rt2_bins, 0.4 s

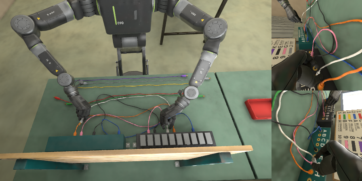R 578 -269 92, 68 -25 -69, 36 93 2, 1, tips 15 35 124, 16 58 126, 6 45 63, -11 43 56, -22 42 50. L 635 187 61, 72 -4 -70, 4 100 -2, 9, tips 15 -30 124, 15 -64 126, 7 -43 74, -9 -41 66, -21 -39 59. Base. Camera 832 32 809, -50 -1 -87, 4 100 -3

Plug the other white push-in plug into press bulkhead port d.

0 155 181 124 127 129 178 254 128 125 129 127 131 129 128 128 127 128 128 128 128 128 128 128 128 128 128 128 128 231 128 128 128 128 128 128 128 128 128 128 128 128 128 128 128 128 128 128
